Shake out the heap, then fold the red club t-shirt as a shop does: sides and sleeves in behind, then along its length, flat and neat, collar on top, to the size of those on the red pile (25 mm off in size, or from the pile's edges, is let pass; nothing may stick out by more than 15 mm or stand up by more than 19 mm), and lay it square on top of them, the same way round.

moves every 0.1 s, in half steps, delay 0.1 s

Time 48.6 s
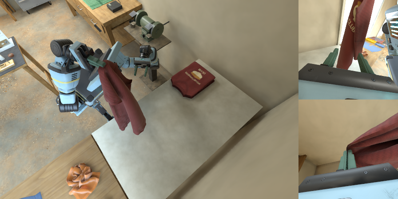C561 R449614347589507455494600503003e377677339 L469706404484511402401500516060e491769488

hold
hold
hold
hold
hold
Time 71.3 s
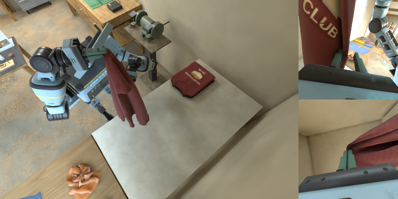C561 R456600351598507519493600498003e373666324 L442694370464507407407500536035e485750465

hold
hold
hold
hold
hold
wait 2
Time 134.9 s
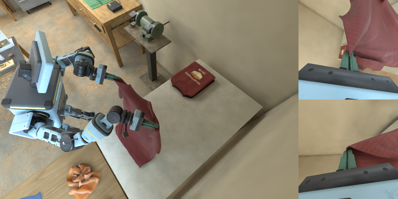C561 R498681307594528479467591474003e381698294 L440682382591541499460587469003e367691448

R483414490508504487500 L484414492519500476500
R483412490509502488500 L484412492518500477500
R483412490507502490500 L484412492514500479500
R484416492507502490500 L483416490514500482500
R485432494506502491500 L484430492512500483500
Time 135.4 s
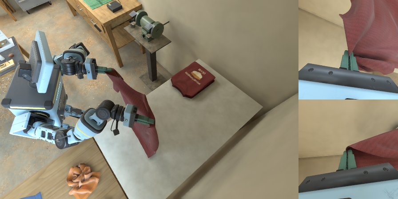C561 R493655305596519478477596482003e379688297 L435656379598520504481597486003e363679443

R490452493502502493500 L488450494509500488500
R495474496 L495476496505500494500
R500492500 L500492500
hold
hold
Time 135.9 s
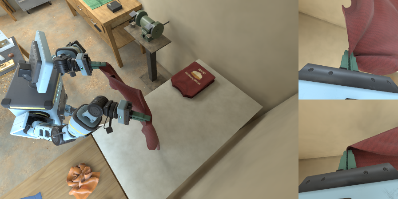C561 R492649304596517478479596484003e378684299 L434649378599514505486599490003e361676442

R499500498502500499500
R499498498 L499498498
R496482498e496486501 L496484498e490482500
R492458499500500497500e489462506 L492462499500500497500e486460501
R487438500e482442513 L487444500e480446500
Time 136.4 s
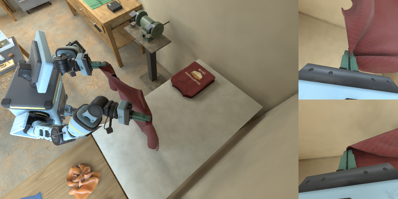C561 R491644303596516478481597484003e377680299 L433644378599513505487599490003e359672442

R491440502500500497500e480434523 L490446500e478444497
R501454502e481438534 L498456501500500500500e479452496
R509476498e483446543 L508474501e483464498
R514500502500500503500e490462543 L516494501500500503500e492478499
R514520502e499488528 L514514502
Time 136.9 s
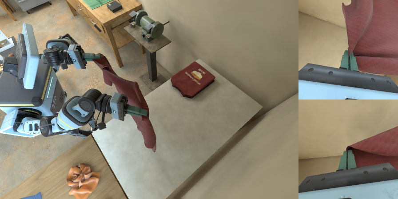C561 R490632304596515478482597485003e371665309 L432633378599513505488599490003e354660441

R511522502500500503500e505504514 L510516500e506508501
R502498499e503498500
L496496501
hold
hold
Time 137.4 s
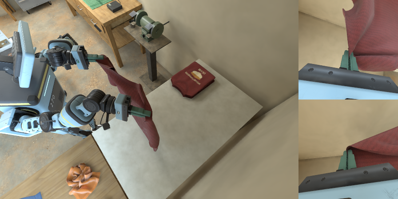C561 R492636304596516478480597484003e372665310 L434636378599514505486599490003e354661441

hold
hold
hold
hold
hold
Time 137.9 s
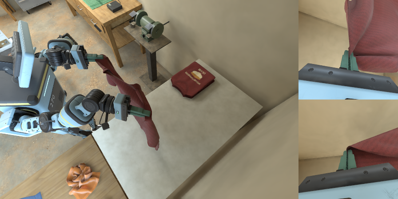C561 R492636304596517478480597484003e372665310 L434636379599514505486598490003e354661441

hold
hold
hold
R500498500
hold
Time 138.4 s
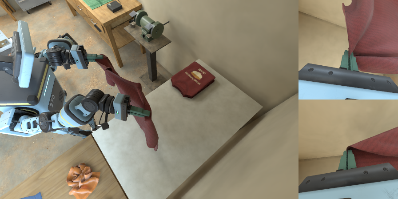C561 R492636304596517478480597484003e372665310 L434636379599514505486598490003e354661441

hold
hold
hold
hold
hold
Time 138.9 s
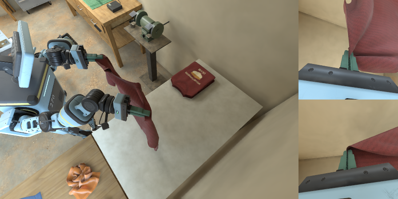C561 R492636304596517478480597484003e372665310 L434636379599514505486598490003e354661441

hold
hold
hold
hold
hold
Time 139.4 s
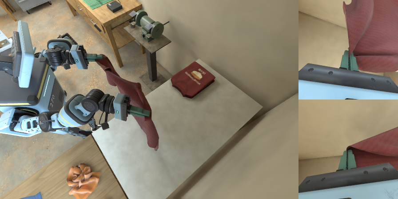C561 R492636304596516478480597484003e372665310 L434636379599514505486598490003e354661441

hold
hold
hold
hold
hold
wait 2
